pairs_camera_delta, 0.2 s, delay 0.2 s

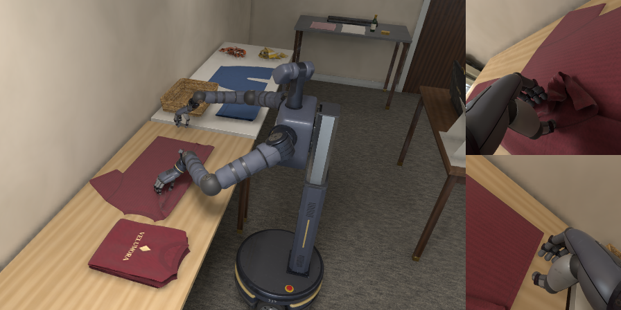R -302 -176 2247, -3 83 56, -96 -18 21, 29, tips 15 24 124, 21 69 125, 4 69 125, -13 70 122, -28 71 109. L -346 173 1907, -17 84 52, 93 -3 37, 40, tips 15 -19 125, 21 -74 126, 4 -74 126, -13 -75 122, -28 -77 109. Base. Camera 1254, 4 -83 -56

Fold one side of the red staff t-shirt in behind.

R: position x=+0 y=+0 z=+0 grip=+1 thumb thumb_x=+0 thumb_y=+0 thumb_z=+0 index index_x=+0 index_y=+0 index_z=+0 middle middle_x=+0 middle_y=+0 middle_z=+0 ring ring_x=+0 ring_y=+0 ring_z=+0 little little_x=+0 little_y=+0 little_z=+0 | L: position x=-3 y=+0 z=-1 rotation rx=+0.0 ry=+0.1 rz=+0.0 grip=-13 thumb thumb_x=+0 thumb_y=-7 thumb_z=+0 index index_x=+0 index_y=+8 index_z=+0 middle middle_x=+0 middle_y=+7 middle_z=+0 ring ring_x=+0 ring_y=+7 ring_z=+0 little little_x=+0 little_y=+4 little_z=+0
